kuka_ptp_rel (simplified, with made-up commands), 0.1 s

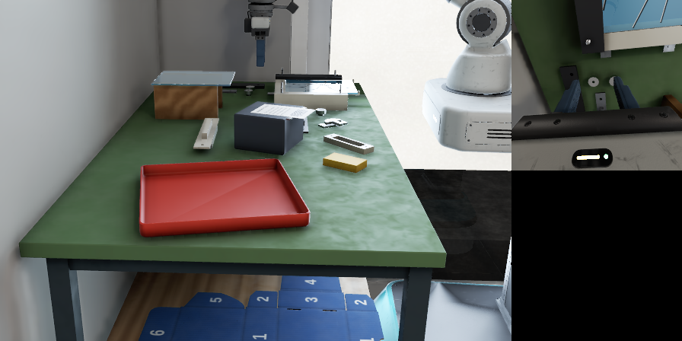R joints 22 38 93 0 49 -26, 598 -222 91, 0 0 -100, -6 100 0, 52. Torso joints 484. Base. Camera 428 1509 402, 10 -93 -34, -99 -11 0

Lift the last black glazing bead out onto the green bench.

PTP_REL {A1 1.30, A2 -2.76, A3 4.94, A4 -0.03, A5 -2.18, A6 -1.28}
GRIP(51.9)
